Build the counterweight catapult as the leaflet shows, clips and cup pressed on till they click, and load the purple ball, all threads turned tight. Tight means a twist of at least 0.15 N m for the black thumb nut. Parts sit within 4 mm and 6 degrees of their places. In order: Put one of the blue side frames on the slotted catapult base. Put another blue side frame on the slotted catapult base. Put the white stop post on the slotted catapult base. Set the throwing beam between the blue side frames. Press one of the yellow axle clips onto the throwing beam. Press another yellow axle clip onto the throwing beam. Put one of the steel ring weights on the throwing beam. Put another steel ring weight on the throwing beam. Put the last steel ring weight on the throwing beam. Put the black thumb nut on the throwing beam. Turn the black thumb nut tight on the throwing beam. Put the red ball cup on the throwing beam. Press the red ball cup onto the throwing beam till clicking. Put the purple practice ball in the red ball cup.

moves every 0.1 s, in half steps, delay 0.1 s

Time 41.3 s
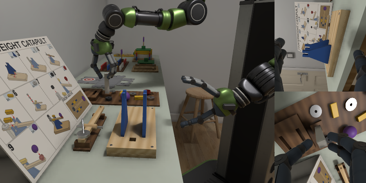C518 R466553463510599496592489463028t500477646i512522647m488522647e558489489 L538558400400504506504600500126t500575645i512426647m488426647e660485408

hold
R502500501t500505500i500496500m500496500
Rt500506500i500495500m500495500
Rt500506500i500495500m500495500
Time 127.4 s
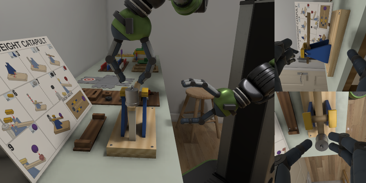C518 R497530378501600499600499493029t500477645i512523646m488523646e550481456 L538558400400504507504600500100t500559646i512442647m488442647e660485408

R501504652m500501500 L483492504t500489500i500511500m500511500
R502506655502498501500 L464484504t500489500i500511500m500511500
R502508655 L445476503t500489500i500511500m500511500
R502508655 L436472502t500489500i500511500m500511500
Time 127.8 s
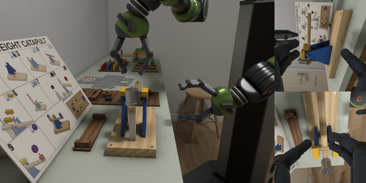C518 R497531402501600499600499493032t500475645i512524646m488524646e557487475 L533556400400504507503600500073t500545646i512456647m488456647e658486407

R500510654 L435472501t500489500i500512500m500512500
R495514652 L432472502t500488500i500512500m500512500
R476530644 L434472503t500488500i500512500m500512500
R456546631 L434470503t500488500i500512500m500512500
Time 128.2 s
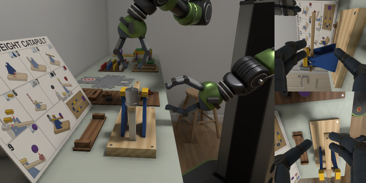C518 R495534426501600499600499494032t500475645i512524646m488524646e567490491 L523552400400503507503600500045t500531646i512470647m488470647e651488406

R434564611 L441474501t500487497i500510498m500510498
R417576593 L450478501t500496500i500503500m500503500
R407586582 L467486501t500488496i500510497m500510497
R404588573501500503500 Lt500476489i500519493m500519493
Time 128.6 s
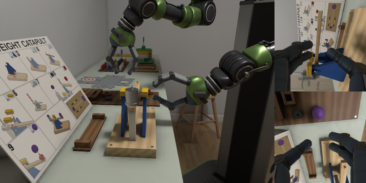C518 R483545442501600500600499494032t500475645i512524646m488524646e569490493 L514548400400504506504600500024t500520645i512479646m488479646e645489405

R415590562 Lt500503501i500499501m500499501
R432588548
R459578531
R479562515 L502498501
